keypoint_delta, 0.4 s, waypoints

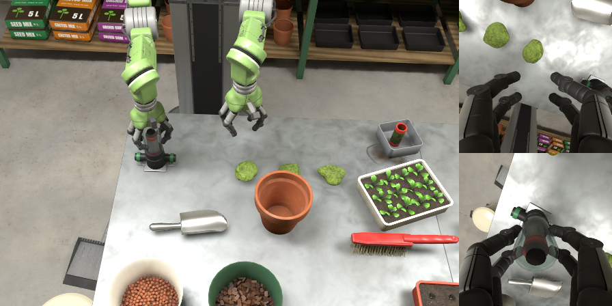R -206 1107 868, 0 100 0, 89 0 45, 38, tips 19 -26 146, 18 28 146, -18 26 146, -18 -26 145. L 54 1025 858, 0 100 0, -95 0 -32, 44, tips 19 30 147, 18 -31 147, -18 -30 147, -18 30 147. Base. Camera 2110, 1 80 60, 100 -2 0

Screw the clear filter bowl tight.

R500501502511500544488500459t499536482i500451472m500453473r500546474 L500499501504501501496501498i500500500m500500500r500500500 B500500500
